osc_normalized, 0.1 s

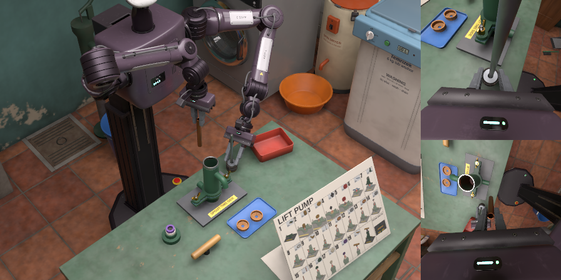R 345 -51 318, 0 -1 -100, -97 -23 0, 15. L 390 70 50, 16 -70 -70, -97 -23 0, 34. Base. Camera 1274 -976 1547, -48 51 -71, 74 67 -3

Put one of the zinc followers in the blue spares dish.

[0.002, 0.001, -0.001, 0.000, 0.000, 0.000, 1.00, 0.001, 0.000, 0.087, 0.000, 0.000, 0.000, 0.63, 0.000, 0.000, 0.000]
